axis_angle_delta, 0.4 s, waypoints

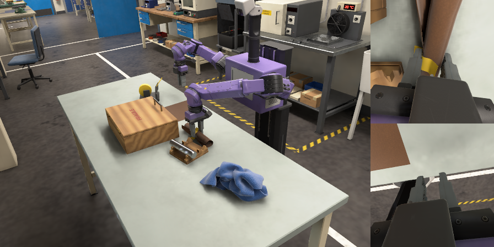R 365 -287 972, 0 1 -100, 4 -100 -1, 24. L 530 172 902, 0 0 -100, -100 -3 0, 34. Base. Camera 1118 1264 1644, -38 -79 -48, -88 47 -8

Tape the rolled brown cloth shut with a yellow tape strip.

right position: 0.0 0.0 0.0
left position: -0.1 -0.1 0.3; rotation: 0.24 0.97 -0.07 0.7; gripper: 5.2
base: 0.0 0.0 0.0
